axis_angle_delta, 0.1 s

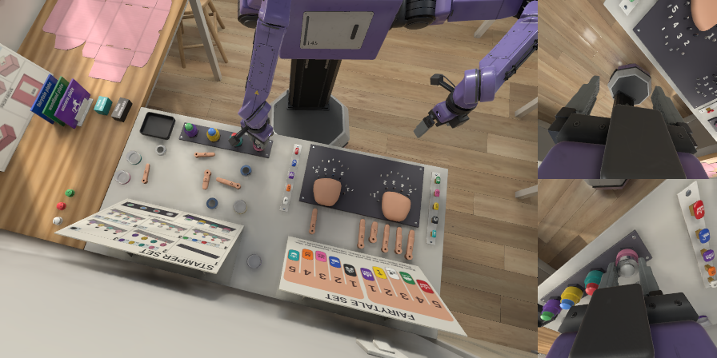R 413 -230 58, 0 0 -100, 59 81 0, 38. L 400 308 165, 0 0 -100, 41 -91 0, 94. Base. Camera 826 -157 984, -29 -3 -96, -3 100 -3

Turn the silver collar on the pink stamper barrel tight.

right position: -0.1 0.1 -0.1; rotation: 0.00 0.00 -1.00 36.5; gripper: 2.8
left position: 0.0 0.0 0.0
base: 0.0 0.0 0.0
